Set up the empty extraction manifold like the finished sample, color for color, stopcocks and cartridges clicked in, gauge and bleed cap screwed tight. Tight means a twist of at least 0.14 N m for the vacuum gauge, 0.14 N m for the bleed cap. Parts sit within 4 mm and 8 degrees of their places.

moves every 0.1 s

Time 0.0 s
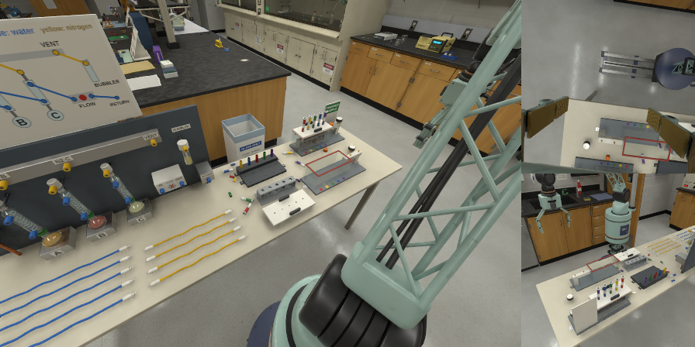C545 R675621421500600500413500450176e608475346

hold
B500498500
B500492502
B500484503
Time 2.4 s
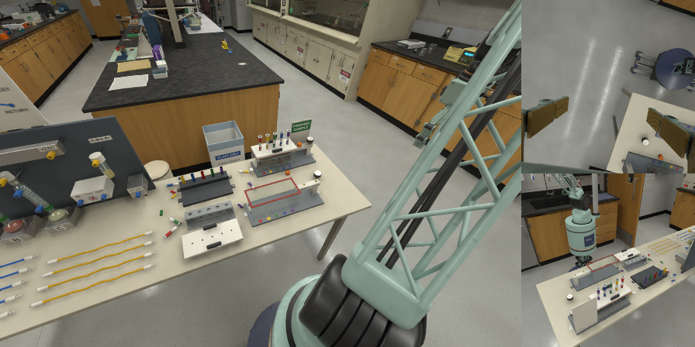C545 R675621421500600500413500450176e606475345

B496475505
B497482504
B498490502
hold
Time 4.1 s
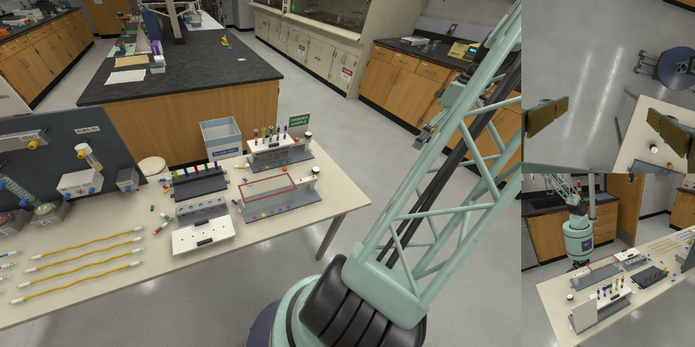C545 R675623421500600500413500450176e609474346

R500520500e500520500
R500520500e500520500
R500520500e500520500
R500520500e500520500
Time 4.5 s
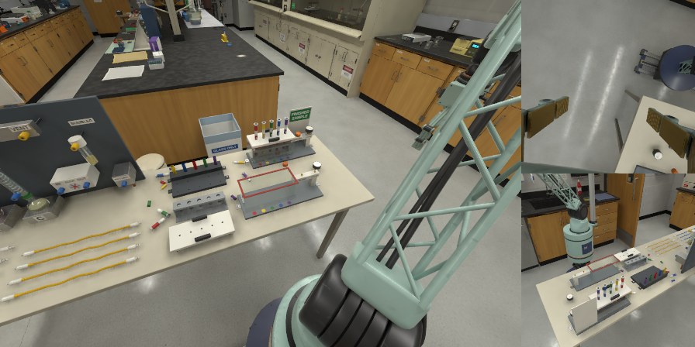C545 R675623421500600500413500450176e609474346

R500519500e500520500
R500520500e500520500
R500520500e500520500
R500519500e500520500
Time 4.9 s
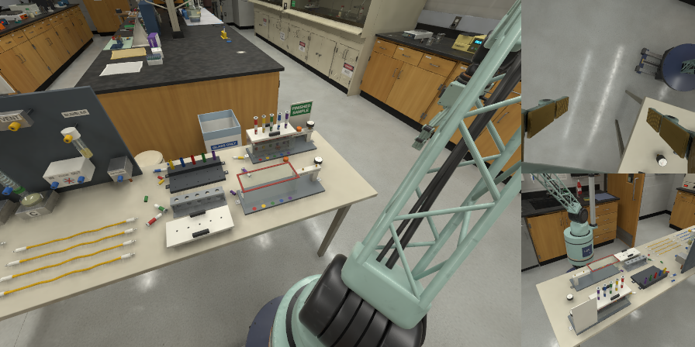C545 R675623421500600500413500450176e609474346

R500519500e500520500
R500516500e499519499
R500510500e498515498
R500503500
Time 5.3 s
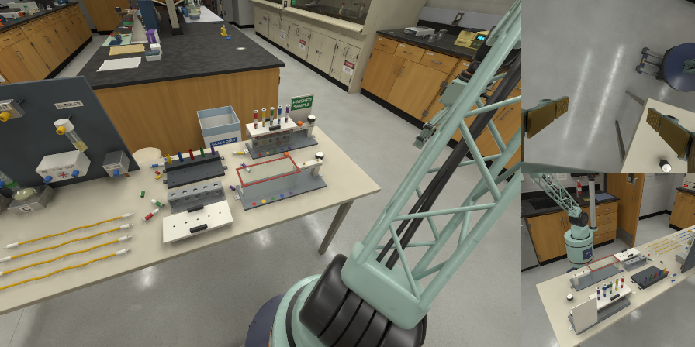C545 R675620421500600500413500450176e608474346

hold
hold
R500502500
hold
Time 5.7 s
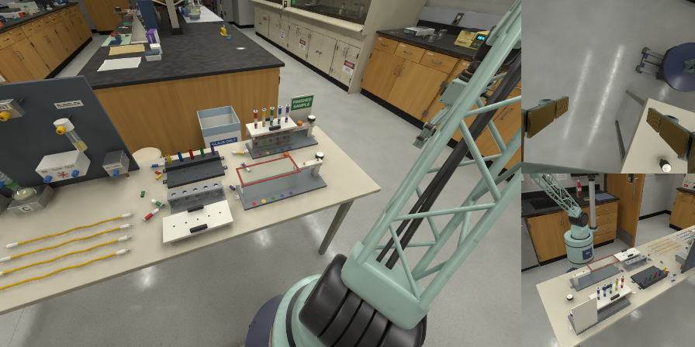C545 R675621421500600500413500450176e608475346

R498498500500500500460
R491488499500500500460
R481479497500499500460
R466477494500498500460
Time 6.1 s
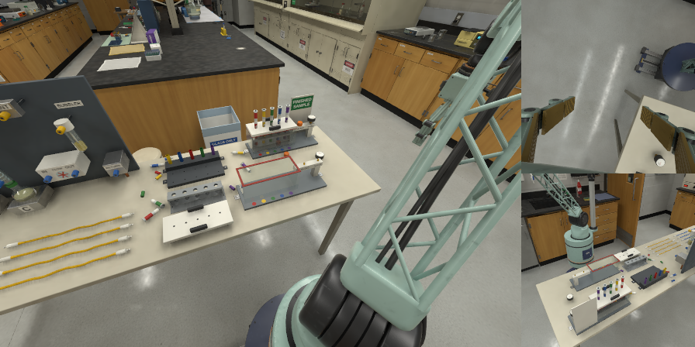C545 R669614420500600500414500449147e604471343

R453481493500497500460
R443485492499495500460
R441488492499493501460
R439492491499490502460
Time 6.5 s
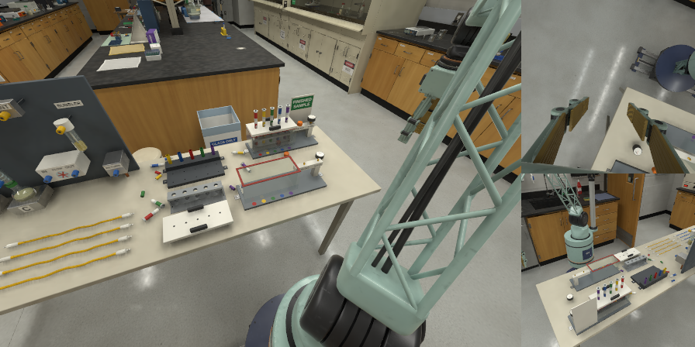C545 R645608416502600501419502442090e588460336

R440494491499489502461
R438496491499488502500
R438497491499488502500
R439498491499488502500
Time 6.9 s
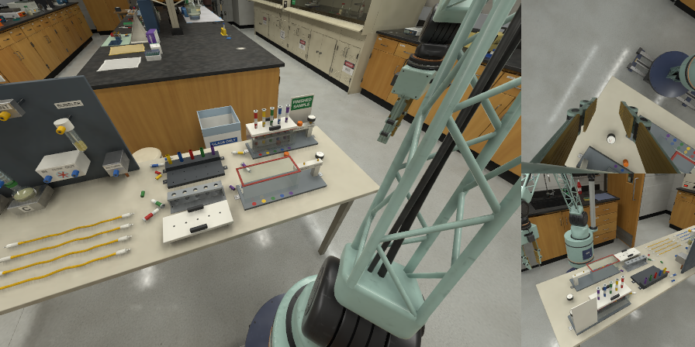C545 R618607412502600501430502428058e573453329

R439499492499488503500
R438500491499487503500
R439501491499487503500
R439502491499488503500
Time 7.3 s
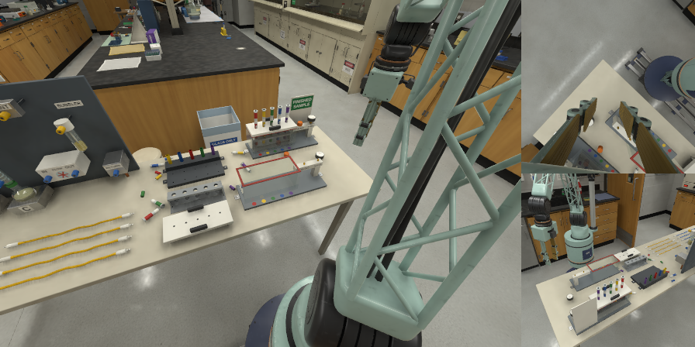C545 R592607408502600501445502417058e560448322

R439502491499488503500
R438503492499488503500
R438503492499488503500
R439505491499488503500
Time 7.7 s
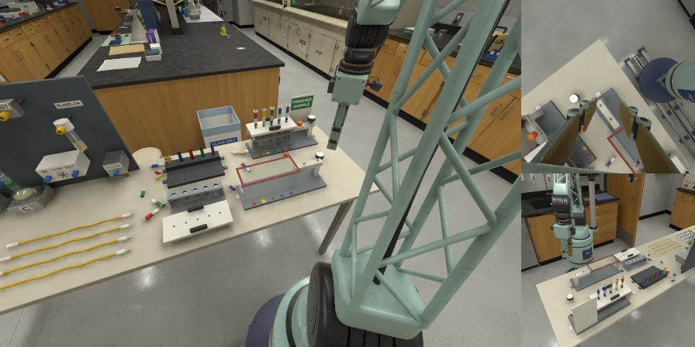C545 R565608404503600500461501408058e549445318

R439505490499488503500
R438506492500487503500
R438506492500487503500
R439506491499488503500
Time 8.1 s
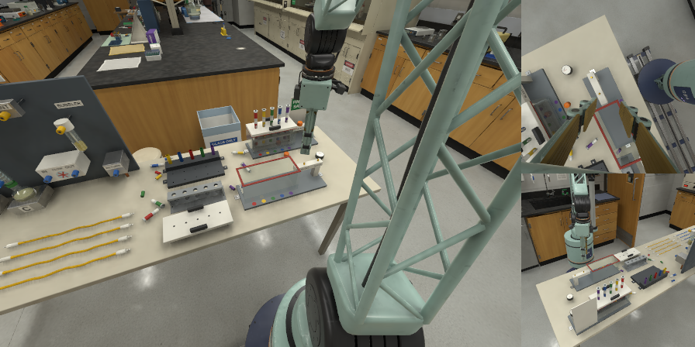C545 R538610400503600501479501402058e539444315

R439507491499488504500
R439508492499488504500
R439508492499487504500
R438510492499487504500
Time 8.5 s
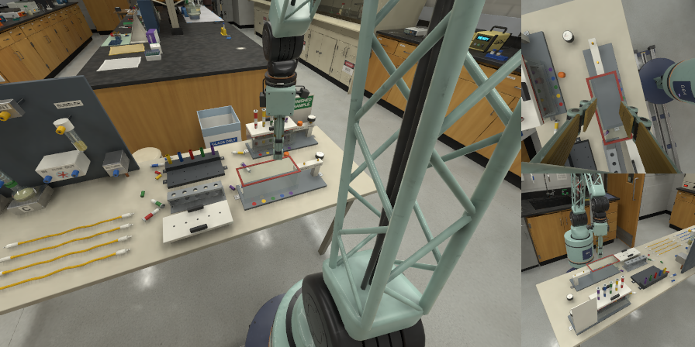C545 R512613396503600500497500400058e529444315

R439511491499488503500
R439512491499488503500
R439512492499488504500
R439513492499488504500
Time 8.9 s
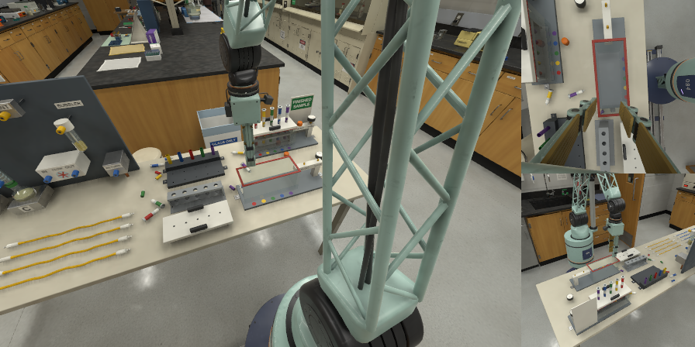C545 R485618392503600500515500401058e517447319

R439516492499489504500
R440519491499491503500
R443521492500493503500
R446525493500495504500
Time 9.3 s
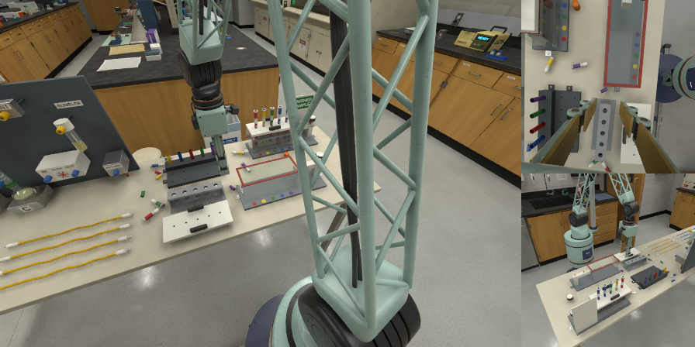C545 R463625389503600500527499404058e502451324

R453529493499496504500
R469531496
R484528499
R494522500
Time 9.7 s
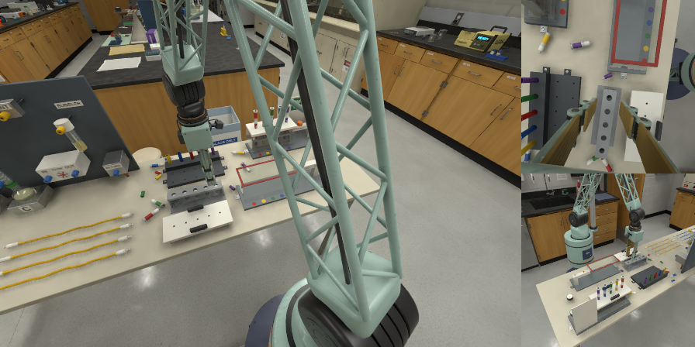C545 R449639387502600499530499405058e490458331

R498515500
R500508500
hold
hold
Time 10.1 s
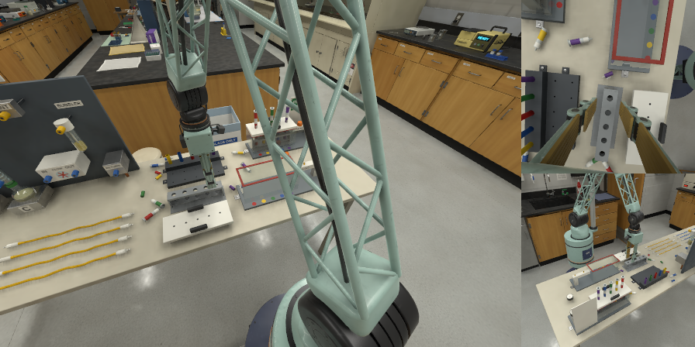C545 R449642387500600499530499405058e489460334

hold
hold
R500504499500500500496
R501508498
R500513498
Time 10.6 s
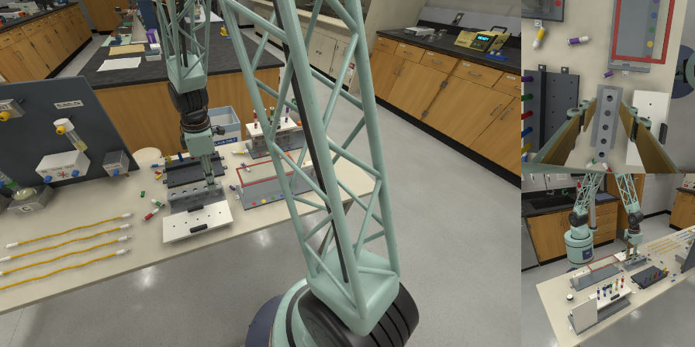C545 R449644386500600499530499405055e488460335

R500515498
R500514500
R500510500
R500504500
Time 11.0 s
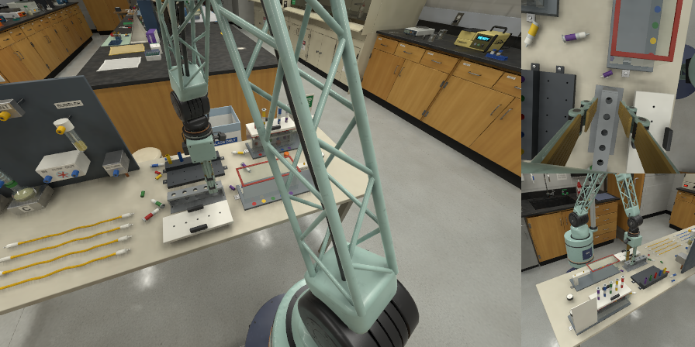C545 R449649386500600499530499405054e485463338

R500501500
hold
R500500500501499500460
R500500500501499500460
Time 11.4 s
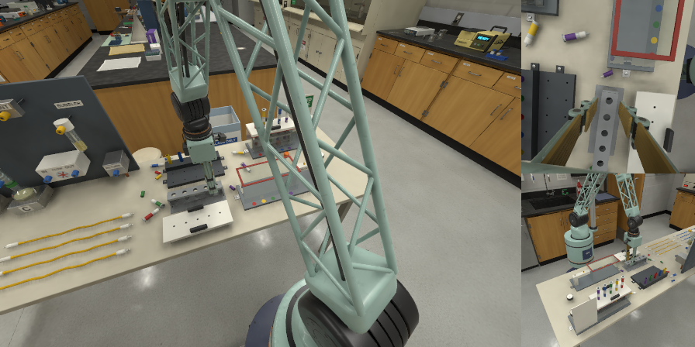C545 R449650386500600500531500405053e485463338

R500500500500500500460
R500500500500501500460
R500500500500500500490
R500500499500500500490
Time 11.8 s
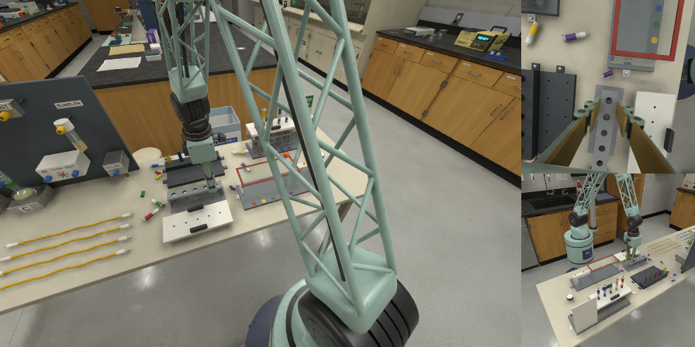C545 R449649386500600500531500405039e485463338

R500500500499500500490
hold
hold
hold
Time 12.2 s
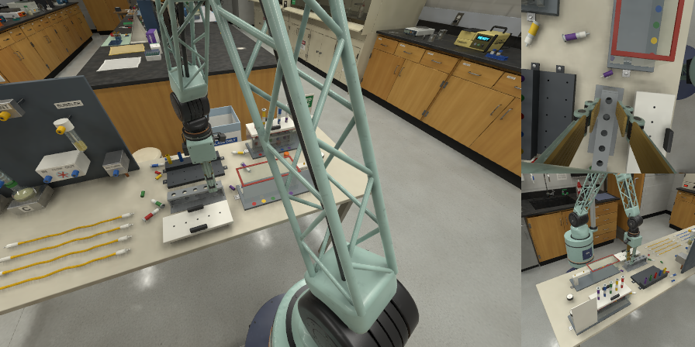C545 R449649386500600500531500405039e485463338

hold
R500501500500500500500
hold
hold
hold
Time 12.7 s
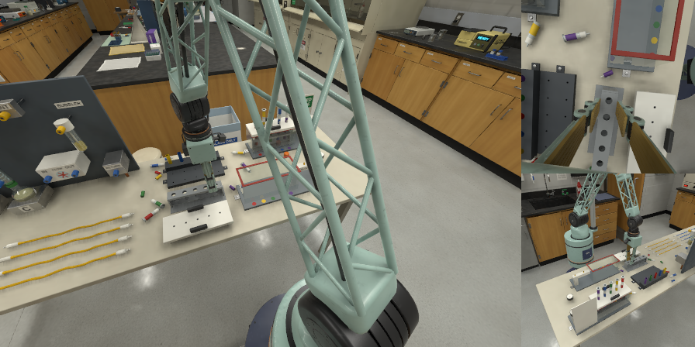C545 R449649386500600500531500405039e485463338

R500488500
R501473500
R503457500
R506448502
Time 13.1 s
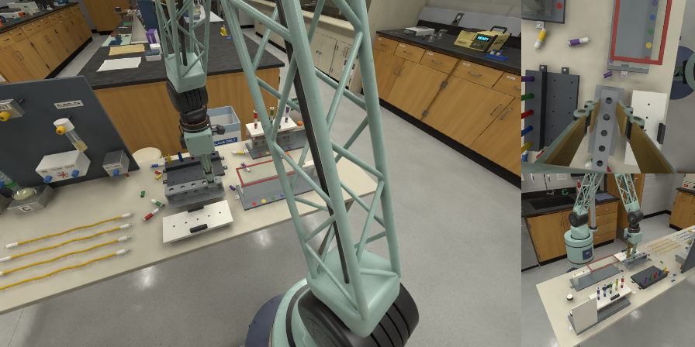C545 R449639386500600501531501405039e491458331

R513442503
R520442504
R528446506
R536451507
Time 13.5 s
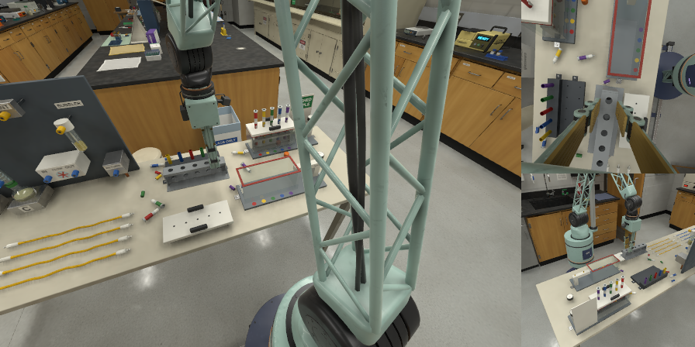C545 R456617387500600501531501405039e506448317

R543457509499499499500
R549462510
R554471511
R558478511500500498500
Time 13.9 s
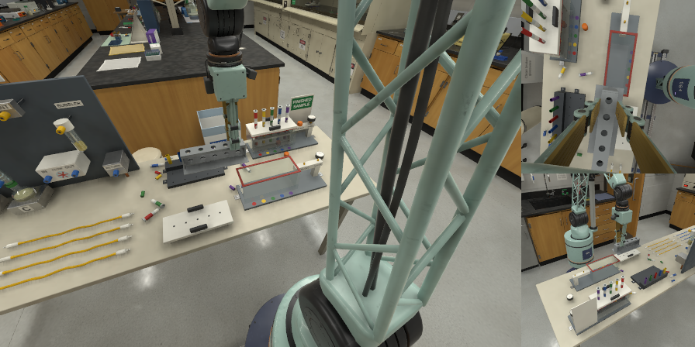C545 R475599391498600500532500405039e520443306

R560486511
R562494511
R561505512501500497500
R559515512501499497500
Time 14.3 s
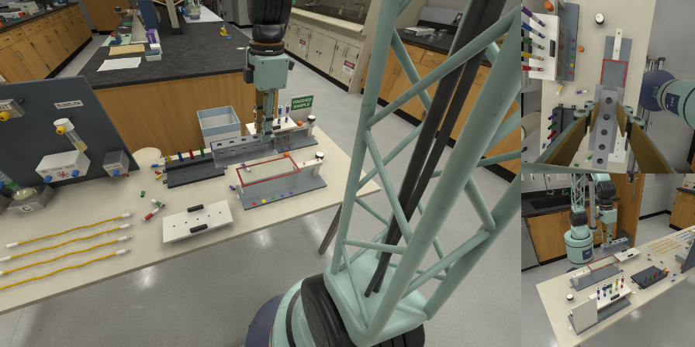C545 R501594396497600499533500405039e530441304

R551528510
R542538507
R526538505
R512532502
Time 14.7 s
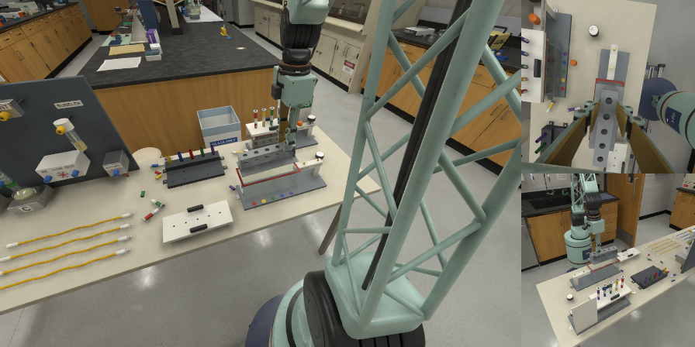C545 R522609400498600499533500406039e533444315

R503524501
R501517500
R500507499
hold
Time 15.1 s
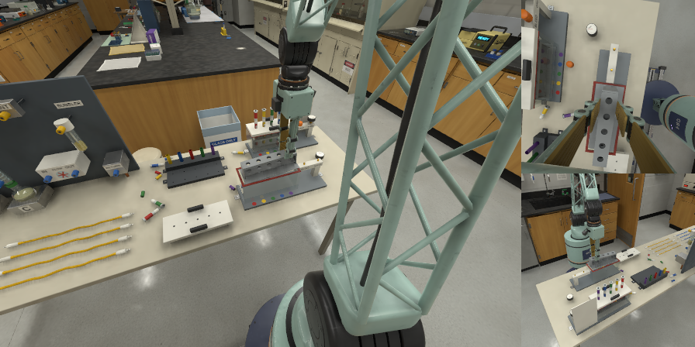C545 R523617400501600500533500406039e532446320

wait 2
R500500500
hold
R500500500
hold
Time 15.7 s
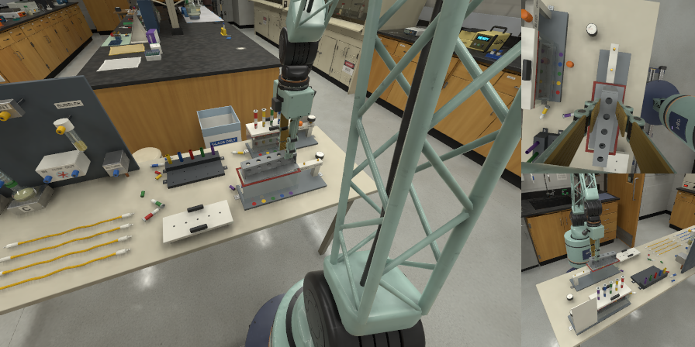C545 R523617400500600500533500406039e532446320

R500500500499500501500
R500501501499500503500
R501502501498500504500
R501502501498499505500
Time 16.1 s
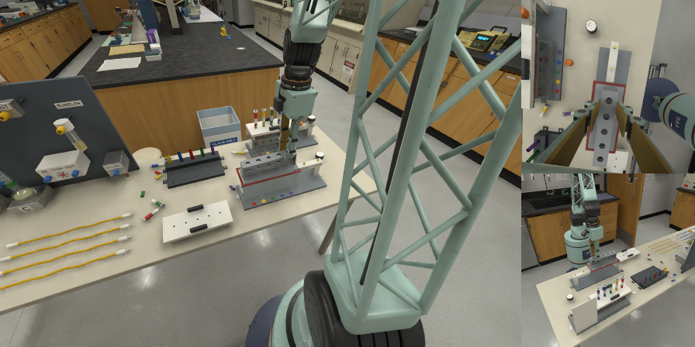C545 R523617400497600499534500406039e533446322

R500503502498499505500
R500503502
R500504500
R500504499
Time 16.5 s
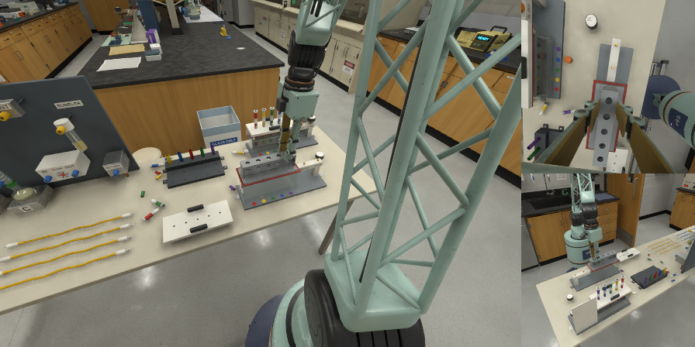C545 R523619401493600497534499406039e535447325

R500504500
R500502500
hold
hold
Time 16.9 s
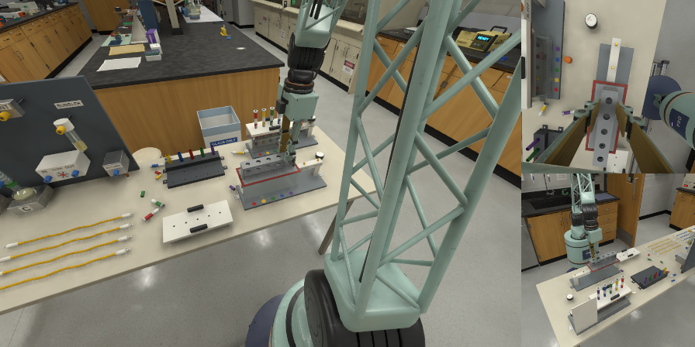C545 R523620401493600497534499406039e535447325

R500502500
R500504500500500500500
R499508500500500499500
R499511499
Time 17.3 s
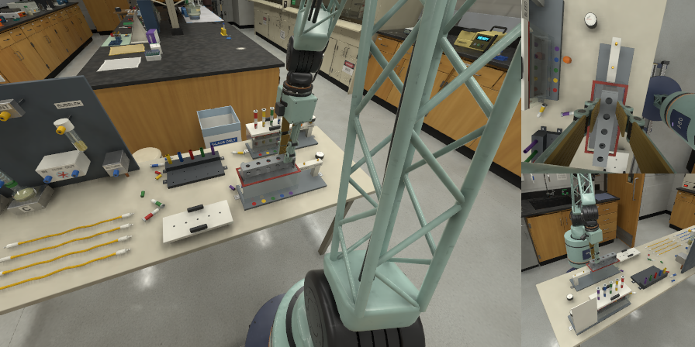C545 R523623401495600497534499406039e534448327

R498516500501500498500
R498519499501500498500
R498521499501500498500
R499521499501500498500
